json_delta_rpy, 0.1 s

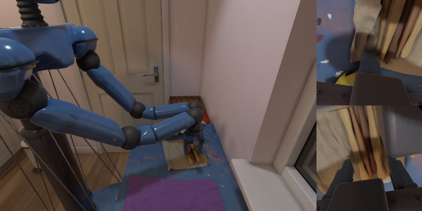R 609 48 855, 0 0 -100, 99 16 0, 64. L 625 164 834, 1 0 -100, -98 -18 -1, 0. Base. Camera 494 -612 1504, -7 87 -48, 100 6 -5

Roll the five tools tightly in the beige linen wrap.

{"right": {"position": {"x": -0.1, "y": -0.2, "z": -5.2}}, "left": {"grip": 0.02}}
